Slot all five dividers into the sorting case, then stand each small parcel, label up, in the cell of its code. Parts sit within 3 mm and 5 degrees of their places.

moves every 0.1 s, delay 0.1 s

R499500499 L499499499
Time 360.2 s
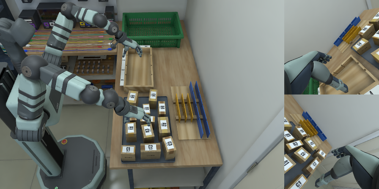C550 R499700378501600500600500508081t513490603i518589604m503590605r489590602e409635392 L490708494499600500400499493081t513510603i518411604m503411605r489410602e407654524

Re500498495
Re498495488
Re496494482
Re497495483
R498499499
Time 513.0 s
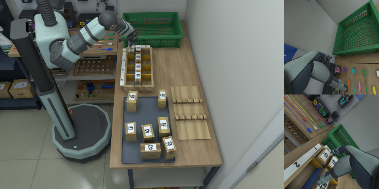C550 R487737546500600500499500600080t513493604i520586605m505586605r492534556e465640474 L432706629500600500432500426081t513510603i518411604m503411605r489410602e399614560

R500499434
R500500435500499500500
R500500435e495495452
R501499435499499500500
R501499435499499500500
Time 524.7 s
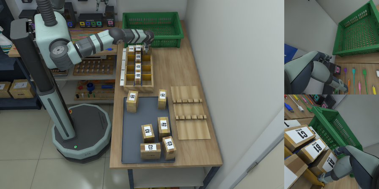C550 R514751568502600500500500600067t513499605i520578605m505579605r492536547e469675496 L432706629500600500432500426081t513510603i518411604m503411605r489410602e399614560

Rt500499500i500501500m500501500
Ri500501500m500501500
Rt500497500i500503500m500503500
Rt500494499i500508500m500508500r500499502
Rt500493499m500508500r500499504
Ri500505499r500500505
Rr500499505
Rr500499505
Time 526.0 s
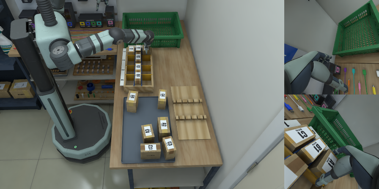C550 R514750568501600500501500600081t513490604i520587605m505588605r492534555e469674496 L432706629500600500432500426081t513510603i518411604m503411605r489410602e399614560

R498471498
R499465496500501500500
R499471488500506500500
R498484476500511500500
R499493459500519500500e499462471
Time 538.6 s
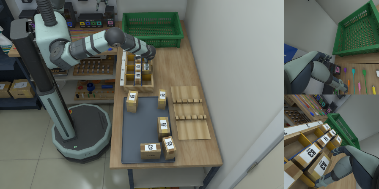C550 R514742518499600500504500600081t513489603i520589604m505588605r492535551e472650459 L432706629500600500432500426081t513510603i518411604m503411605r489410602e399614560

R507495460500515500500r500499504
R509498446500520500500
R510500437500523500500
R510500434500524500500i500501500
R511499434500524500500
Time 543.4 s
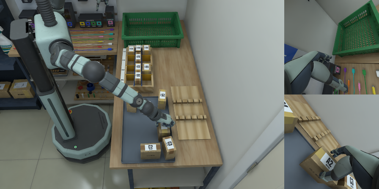C550 R534750404500600500600500505061t513506604i520586605m505573605r492534555e455658410 L432706629500600500432500426081t513510603i518411604m503411605r489410602e400614560

Rt500501500m500499500
Rt500506500i500498501m500498500
Rt500510500i500495501m500496499r500500498
Rt500512499i500495501m500495499
R499496501t500511499i500496501m500493499r500500497
R499490501t500510499i500497501m500491499
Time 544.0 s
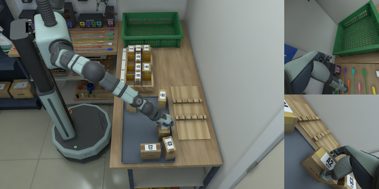C550 R534750404500600500600500505056t513509604i520582606m505573605r492534553e455658410 L432706629500600500432500426081t513510603i518411604m503411605r489410602e400614560

R499479501r500500498e494490499
R498462502i500498500m500490498r500500498
R497449507r500500498
R496442518
R494445532t499509499m500490499r500500498
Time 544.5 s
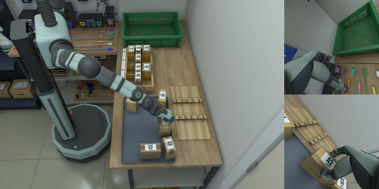C550 R534734406500600500600500505054t514510604i520579607m505573605r492534550e448645412 L432706629500600500432500426081t513510603i518411604m503411605r489410602e399614561

R492458547
R490472557
R489486562500501500500r500501499
R489494564e505485524
R489499564500501501500e509489526
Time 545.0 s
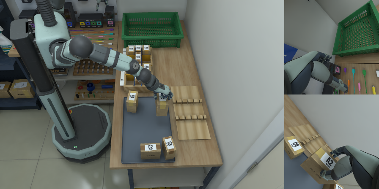C550 R530719432500600500600500504054t513509604i520579607m505573606r492534548e446632423 L432706629500600500432500426081t513510603i518411604m503411605r489410602e400614560

R489499564
R489499564t499510499r500501499
R489498564
R489498564500501500500
R489499564
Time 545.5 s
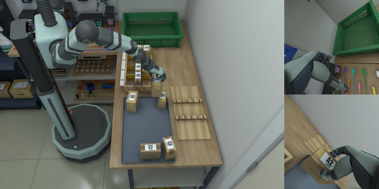C550 R526719462499600500600501503054t513509604i520579607m505573606r492535547e450627437 L432706629500600500432500426081t513510603i518411604m503411605r489410602e400614560

R489499564
R489499564501501499500
R489498563
R489498562
R490498562
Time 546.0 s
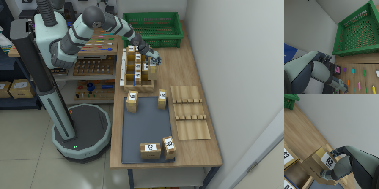C550 R520719499500600501600500502054t513509604i520579607m505573606r492536547e453625466 L432706629500600500432500426081t513510603i518411604m503411605r489410602e399614560

R490499563500501500500
R490499563
R490499562
R490500557
R491503549501501500500
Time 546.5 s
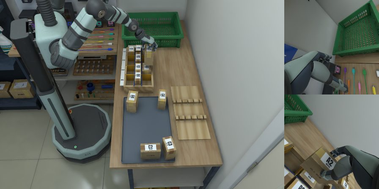C550 R516719529499600501600501501054t513510604i520579607m505573606r492536547e451630486 L432706629500600500432500426081t513510603i518411604m503411605r489410602e399614560

R494507534
R497509519
R498506507
hold
hold
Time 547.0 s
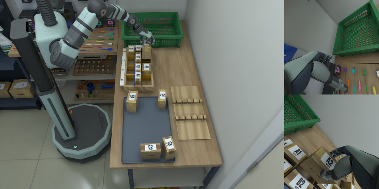C550 R513722545499600501600501500054t513510604i520579607m505573606r492536547e450637499 L432706629500600500432500426081t513510603i518411604m503411605r489410602e399614560

hold
hold
hold
R500499498
R500499497
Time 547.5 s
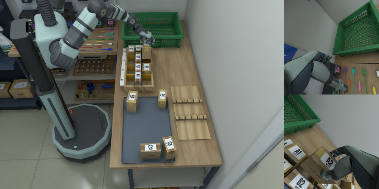C550 R513722545499600501600501500054t513510604i520579607m505573606r492536547e450637499 L432706629500600500432500426081t513510603i518411604m503411605r489410602e399614560

hold
hold
hold
R499503498501499499500
R499509498503498499500
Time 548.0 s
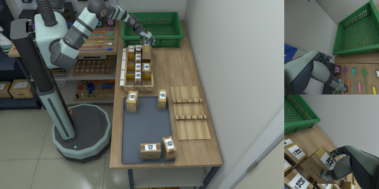C550 R513722545499600501600501500054t513510604i520579607m505573606r492536547e450637498 L432706629500600500432500426081t513510603i518411604m503411605r489410602e399614560

R498516498
R499521498502499499500
R499523499
R499521499
R499519499
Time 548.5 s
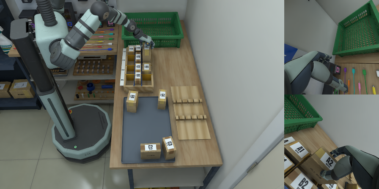C550 R513731545501600505600499502054t513510604i520579607m505573606r492536547e453640498 L432706629500600500432500426081t513510603i518411604m503411605r489410602e399614560

R499520499
R499523499
R499526498
R499522498
R499515499
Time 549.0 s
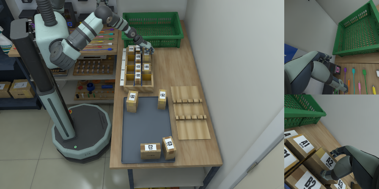C550 R513743545501600505600499502054t513510604i520579607m505573606r492536547e456648501 L432706629500600500432500426081t513510603i518411604m503411605r489410602e399614560

R499506499
hold
hold
R499499499
Rt499507500m500493499
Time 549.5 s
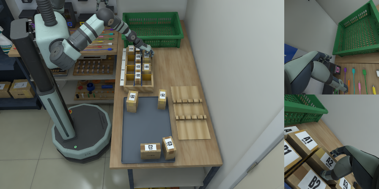C550 R513748545501600505600499502054t513510604i520579607m505573606r492536547e457651502 L432706629500600500432500426081t513510603i518411604m503411605r489410602e399614560

Rt500502500m500498500
R499498498t500499500m500501500
R499493498
R499488499i500499500
R499485499t500501500i500498500m500499500
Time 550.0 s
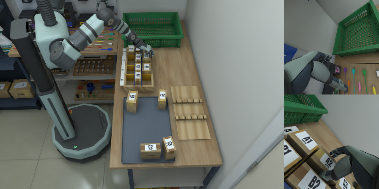C550 R513746545501600505600499502056t513508604i520579607m505574606r492536547e457649502 L432706629500600500432500426081t513510603i518411604m503411605r489410602e399614560

R499486499t500498500i500500499m500501500r500499503
Rt500496500i500501499r500499504
R499497499r500500505
Rr500499505
Ri500500499r500499504
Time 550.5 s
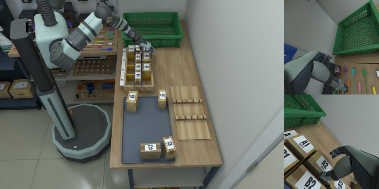C550 R513742545501600505600499502059t513505604i520579606m505575606r492535551e456647501 L432706629500600500432500426081t513510603i518411604m503411605r489410602e399614560

Rr500499503
Rt500495500i500505498m500502499r500500502
Rt500484498i500516495m500512497r500500511
Rt498473492i499525490m499521494r498521536
Rt499472488i498525487m498528490r496552541
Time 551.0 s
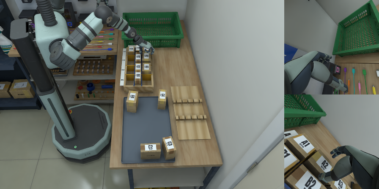C550 R513742545501600505600499502077t513495604i520588602m505581604r492533561e456647501 L432706629500600500432500426081t513510603i518411604m503411605r489410602e399614560

Rt500478486i498518489m498525488r495576520
Rt501489491i499509493r500560499
hold
Rt501499498m500503498r502511494
R500499497501501500500t500501501i500498502m500498502r501499502
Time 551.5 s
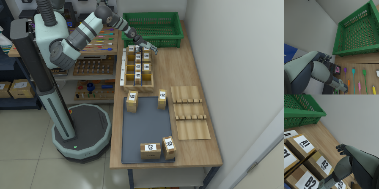C550 R513742545501600505600499502081t512469590i518610590m503610592r489607590e456647501 L432706629500600500432500426081t513510603i518411604m503411605r489410602e399614560

R502498491500505500500t500504504i500494505m500494505r500494505
R505497481500510500500t500508506i500491507m500491507r500489508
R509498465500519500500t500510507i500489508m500492506r500495504
R513499449499527500500t500509506i500495504r500496503
R517499439499533501500i500495503m500495503r500497502
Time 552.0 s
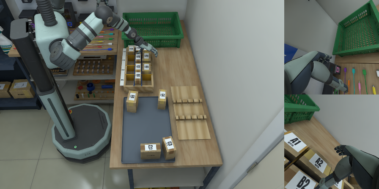C550 R515741537501600505599499487081t513476595i518602596m503602598r490601595e457646499 L432706629500600500432500426081t513510603i518411604m503411605r489410602e399614560

R518499434499537501500t500498499i500498501m500498501
R518499433499538500500t500494496i500498501r500499501
R518499434499537500500t500497498m500499501r500499501
R518499434499537501500t500503502
R518499433499537501500t500503501i500499500m500499500
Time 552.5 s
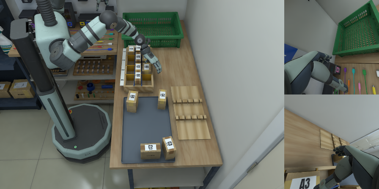C550 R524741505502600502572500431081t513477596i518597599m503599600r490599597e464649491 L432706629500600500432500426081t513510603i518411604m503411605r489410602e399614560

R518500433499537501500t500501500i500500501
R518500433499537501500t500501501i500501500
R517502437500536501500t500503502i500499501m500499501
R515504443500532501500t500500501i500499500m500500501
R511509458500524500500t500501500
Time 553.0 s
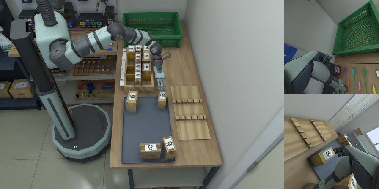C550 R535742467500600501507501400081t513481599i518597600m503597601r490598598e474668483 L432706629500600500432500426081t513510603i518411604m503411605r489410602e399614560

R506511475500515500500
R502508489
R499502496i500501500
hold
hold
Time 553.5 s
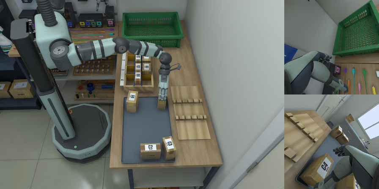C550 R538746458500600501489501401081t513482599i518597600m503598601r490598598e476679482 L432706629500600500432500426081t513510603i518411604m503411605r489410602e399614560

hold
hold
R498500500
R497500501
hold
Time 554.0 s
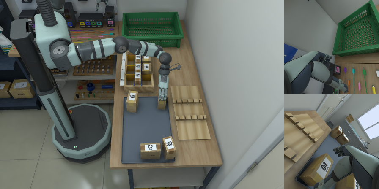C550 R538746458500600501489501401081t513482599i518598600m503598601r490598598e476679482 L432706629500600500432500426081t513510603i518411604m503411605r489410602e399614560

hold
R497499499
hold
R498502499
R498507500500500499500
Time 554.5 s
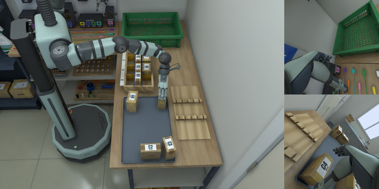C550 R538746458500600501489501401081t513482599i518598600m503598601r490598598e476679482 L432706629500600500432500426081t513510603i518411604m503411605r489410602e399614560

R498513501
R498518500
R498519500
R498517500
R498511500
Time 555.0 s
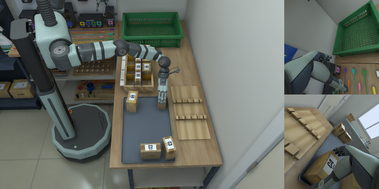C550 R538755459500600501489501401081t513482599i518598600m503598601r490598598e476685482 L432706629500600500432500426081t513510603i518411604m503411605r489410602e399614560

hold
hold
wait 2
Rt500502501i500494503m500496502r500496502
Rt500504502i500492504m500494503r500494503
Ri500494503
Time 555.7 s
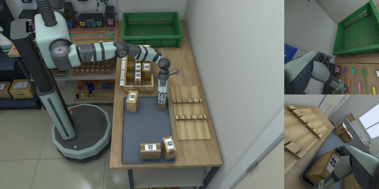C550 R538756459501600501489501401081t513483599i518595601m503596602r490596599e475686482 L432706629500600500432500426081t513510603i518411604m503411605r489410602e399614560

Rt500503502i500500499m500495503r500495503
Rt500497499i500501499m500495502r500496502
Rm500495501r500496501
Ri500501499m500495500r500495500
Rm500495500r500495500
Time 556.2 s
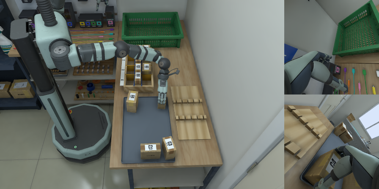C550 R538756459501600501489501401081t513483600i518594601m503589605r490589602e475686482 L432706629500600500432500426081t513510603i518411604m503411605r489410602e399614560

Rt500504501i500499500m500500501r500498500
Rt500509503i500497502m500499501
Rt500512504i500495502m500498500r500499501
Rt500510503i500495502m500497500
R498495499m500495500r500496501
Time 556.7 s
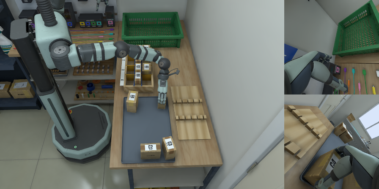C550 R538756459501600501489501401081t513488601i518591602m503588605r490588602e475686482 L432706629500600500432500426081t513510603i518411604m503411605r489410602e399614560

R498488498r500496501
R498473498e501485501
R497456500t498504501i500496502m500494501
R492442504e495454503
R484435511500499500500e487436505
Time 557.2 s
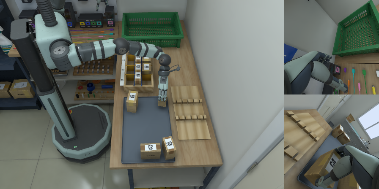C550 R538743459501600501489501401081t514489602i518592602m503588605r489587602e475673483 L432706629500600500432500426081t513510603i518411604m503411605r489410602e399614560

R471440519500498500500e480429507
R458453528500498500500e472434507
R449469535500497501500t497505501e468443508
R445484538500497501500e469456508
R444494539499497501500
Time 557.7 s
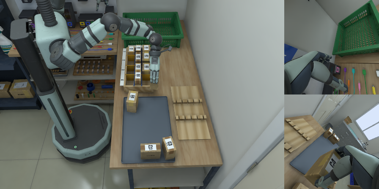C550 R522720470501600501492501400081t514489602i518592603m503587606r489587602e464644485 L432706629500600500432500426081t513510603i518411604m503411605r489410602e399614560

R444499539499497501500
R447504537500497501500
R450511535500497501500
R459517529500497501500
R472519520t497504500r501497501
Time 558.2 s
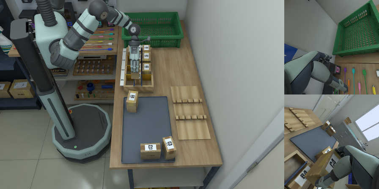C550 R493722492500600500499500400081t513489602i518592603m503587606r489587602e453633489 L432706629500600500432500426081t513510603i518411604m503411605r489410602e399614560

R484515510
R493508504
R498502500501500500500
R499499499
hold
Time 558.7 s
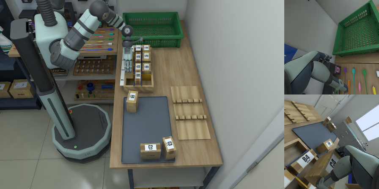C550 R487727496500600500499500400081t511489601i518591603m503587606r490587603e454634490 L432706629500600500432500426081t513510603i518411604m503411605r489410602e399614560

R499502498t500504501m501495500
R500509497501501499500
R500517496
R500524497
R499526498
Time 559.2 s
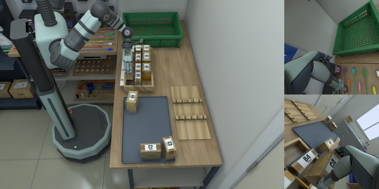C550 R487732496501600501498501400081t512489602i518591603m504587606r490587603e457638489 L432706629500600500432500426081t513510603i518411604m503411605r489410602e399614560

R499524499500500499500
R499521499
R499521499
R499524499
R499528499
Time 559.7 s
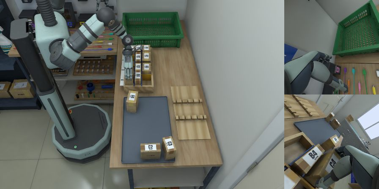C550 R487745496502600501498501400081t512489602i518591603m504587606r490587603e462646492 L432706629500600500432500426081t513510603i518411604m503411605r489410602e399614560

R499527499
R499520499501500500500
R499511499
hold
hold
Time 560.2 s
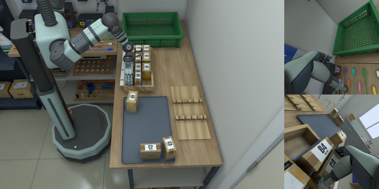C550 R487755496502600502498502400081t513489602i518591603m504587606r490587603e465653493 L432706629500600500432500426081t513510603i518411604m503411605r489410602e399614560

hold
R499500499
Rt500502500i499498500m500497500r500499500
Rt499500500i500499500m500500501r499500500
Rt500499500i500501500m500501500r500501500
R499500499t500499500i500502500
Ri500501500m500501500r500501500
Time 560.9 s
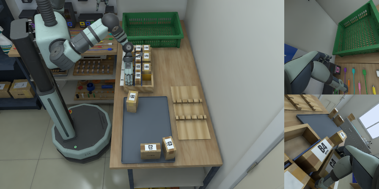C550 R487755496502600502498502400081t513487601i518593602m504588606r490588602e465653493 L432706629500600500432500426081t513510603i518411604m503411605r489410602e399614560

Rt499499499i500501499m500501500r500502500
Rt499496498i500503497m500504498r500504498
Rt500496498
Rt498498499
Rt499499500i500501500m500505498r500505497
R499496499t500499500m500506497r500506497
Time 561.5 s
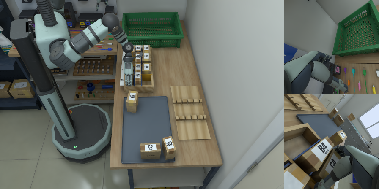C550 R487755496502600502498502400081t512483599i518597599m504592604r490592601e465653493 L432706629500600500432500426081t513510603i518411604m503411605r489410602e399614560

R499489499
R500476499
R500463499
R499458499
R498462499
